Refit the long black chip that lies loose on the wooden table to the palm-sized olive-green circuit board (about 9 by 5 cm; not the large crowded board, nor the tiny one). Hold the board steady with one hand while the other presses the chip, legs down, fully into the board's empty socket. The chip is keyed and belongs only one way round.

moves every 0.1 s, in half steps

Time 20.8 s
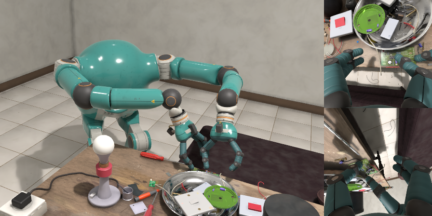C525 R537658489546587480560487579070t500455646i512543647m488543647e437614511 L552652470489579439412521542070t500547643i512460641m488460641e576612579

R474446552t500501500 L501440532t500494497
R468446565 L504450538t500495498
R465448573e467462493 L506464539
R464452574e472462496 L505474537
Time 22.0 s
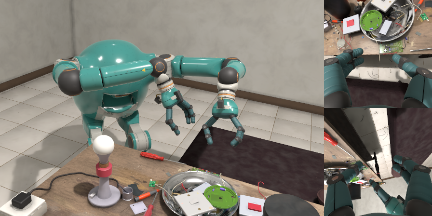C525 R526640513546586480560486579070t500456646i512543647m488543647e427601508 L554638482490578439412521542064t500541640i512460641m488460641e581606589

hold
hold
hold
hold
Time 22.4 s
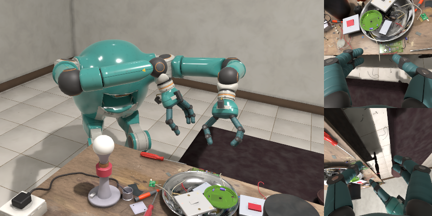C525 R526640513546586480560486579070t500456646i512543647m488543647e427601508 L554638482490578439412521542064t500541640i512460641m488460641e581606589

done
